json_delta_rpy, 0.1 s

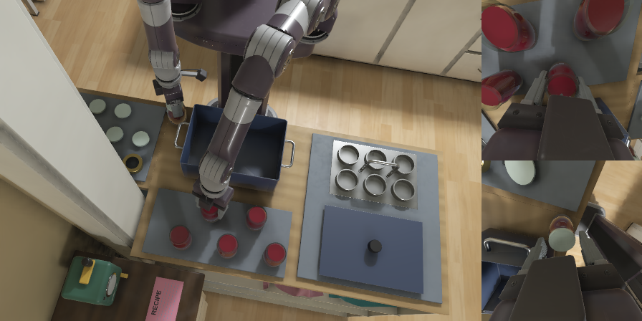R 302 -162 92, 0 0 -100, -89 -45 0, 66. L 592 9 66, 16 -5 -99, -32 -95 -1, 56. Base. Camera 869 96 1080, -39 -3 -92, -18 98 4

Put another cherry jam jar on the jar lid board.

{"right": {"position": {"x": 0.9, "y": -1.8, "z": 6.9}, "rotation": {"roll": 0.0, "pitch": 0.1, "yaw": 0.5}}, "left": {"position": {"x": -1.4, "y": -2.9, "z": 21.5}, "grip": 0.51}}
